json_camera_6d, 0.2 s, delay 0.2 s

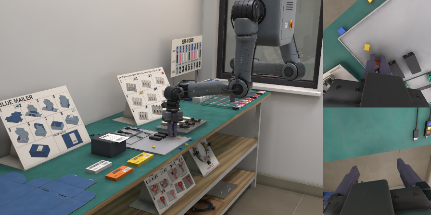R 440 -56 2514, -1 97 25, 49 -21 85, 94. L 53 134 2102, -1 97 25, -96 7 -29, 13. Base. Camera 1476, 1 -97 -25
{"right": {"position": [0.440, -0.056, 2.514], "rotation": [-0.874, -0.131, 0.469, 0.486, -0.211, 0.848], "gripper": 0.094}, "left": {"position": [0.053, 0.134, 2.102], "rotation": [0.296, 0.246, -0.923, -0.955, 0.067, -0.289], "gripper": 0.013}, "base": [0.000, 0.000, 0.000]}

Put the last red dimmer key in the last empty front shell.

{"right": {"position": [0.441, -0.057, 2.514], "rotation": [-0.873, -0.131, 0.469, 0.487, -0.211, 0.848], "gripper": 0.094}, "left": {"position": [0.057, 0.105, 2.102], "rotation": [0.078, 0.253, -0.964, -0.997, 0.008, -0.079], "gripper": 0.009}, "base": [0.000, 0.000, 0.000]}
